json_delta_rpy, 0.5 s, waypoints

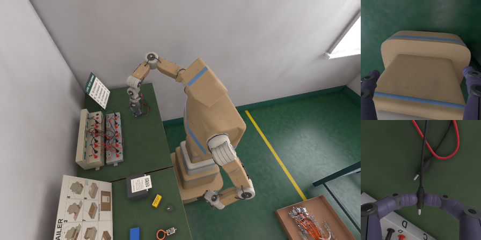R 441 -339 854, 14 5 -99, -67 74 -6, 7, tips 0 -13 129, 0 11 130. L 26 314 502, -13 -23 -96, 99 7 -15, 126, tips 0 75 146, 0 -74 147. Base. Camera 342 563 1890, -18 -58 -80, -96 27 2

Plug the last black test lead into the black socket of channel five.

{"right": {"position": {"x": -0.2, "y": -5.7, "z": 11.2}, "rotation": {"roll": 0.5, "pitch": -1.5, "yaw": 1.4}, "grip": 0.00, "thumb": {"thumb_x": 0.0, "thumb_y": 4.5, "thumb_z": -1.9}, "index": {"index_x": 0.0, "index_y": -7.3, "index_z": -3.3}}, "left": {"position": {"x": 0.7, "y": -0.1, "z": -0.1}, "rotation": {"roll": 0.1, "pitch": 0.0, "yaw": 0.0}}}
